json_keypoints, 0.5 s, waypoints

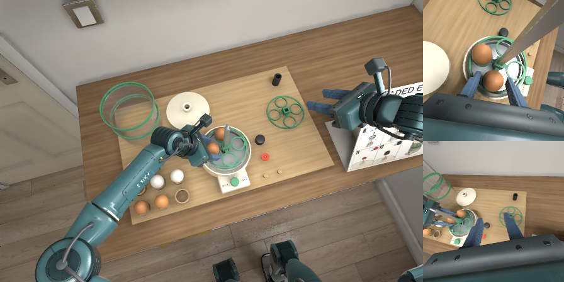R 518 -198 1158, 67 26 -69, 36 -93 0, 44. L 535 76 969, 5 -53 -85, -98 -17 5, 55. Base. Camera 293 134 1682, 35 -8 -93, -28 -96 -2
{"right": {"points": [437.7, -229.6, 1241.0, 506.5, -168.1, 1157.8, 529.8, -228.0, 1157.7]}, "left": {"points": [529.4, 139.3, 1070.8, 498.7, 69.4, 971.0, 572.3, 82.2, 967.4]}, "base": [0.0, 0.0, 0.000]}

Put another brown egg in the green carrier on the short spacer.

{"right": {"points": [437.7, -229.3, 1240.8, 506.4, -167.8, 1157.6, 529.8, -227.7, 1157.5]}, "left": {"points": [490.3, 212.7, 1105.1, 471.5, 137.1, 1006.4, 542.7, 159.6, 1003.9]}}
